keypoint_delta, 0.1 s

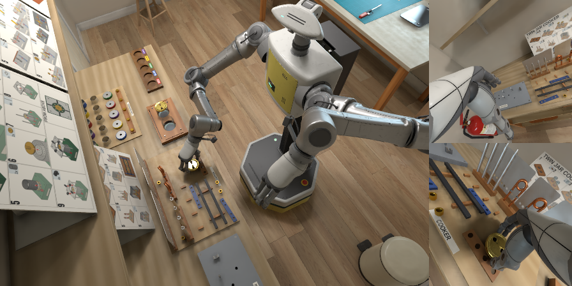R -207 1178 599, 0 100 0, -66 0 -75, 60, tips 12 12 134, 26 88 136, 7 89 136, -11 44 66. L 110 776 312, 0 100 1, 77 -1 64, 104, tips 9 10 133, 25 -112 135, 6 -113 135, -11 -113 131. Base. Camera 2061, -7 85 52, 100 8 0

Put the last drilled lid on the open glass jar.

R512500508499500482502500520t501505500i500499500m500497500r500500500 L500500500500500500500500500t500499500i500500500m500500500r500500500 B500500500
